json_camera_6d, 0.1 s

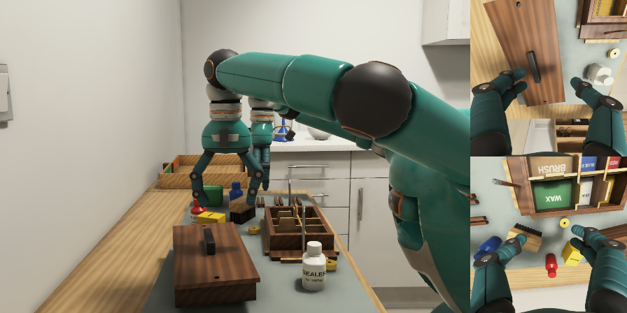R 64 60 1039, -1 99 13, -5 13 -99, 70, tips 0 -44 145, 12 43 146, -12 43 147. L -15 77 771, 1 98 17, 100 0 -8, 70, tips 0 44 146, 12 -43 147, -12 -43 146. Base. Camera 1197, -2 -99 -17
{"right": {"position": [0.064, 0.060, 1.039], "rotation": [0.999, 0.021, -0.046, -0.049, 0.131, -0.990], "gripper": 0.070, "thumb": [0.000, -0.044, 0.145], "index": [0.012, 0.043, 0.146], "middle": [-0.012, 0.043, 0.147]}, "left": {"position": [-0.015, 0.077, 0.771], "rotation": [0.079, -0.174, 0.982, 0.997, 0.000, -0.080], "gripper": 0.070, "thumb": [0.000, 0.044, 0.146], "index": [0.012, -0.043, 0.147], "middle": [-0.012, -0.043, 0.146]}, "base": [0.000, 0.000, 0.000]}

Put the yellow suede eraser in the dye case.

{"right": {"position": [0.022, 0.048, 1.091], "rotation": [0.998, 0.020, -0.055, -0.057, 0.143, -0.988], "gripper": 0.071, "thumb": [0.000, -0.044, 0.145], "index": [0.012, 0.044, 0.146], "middle": [-0.012, 0.043, 0.147]}, "left": {"position": [-0.028, 0.079, 0.830], "rotation": [0.182, -0.173, 0.968, 0.983, 0.018, -0.182], "gripper": 0.070, "thumb": [0.000, 0.044, 0.145], "index": [0.012, -0.043, 0.146], "middle": [-0.012, -0.043, 0.146]}, "base": [0.000, 0.000, 0.000]}
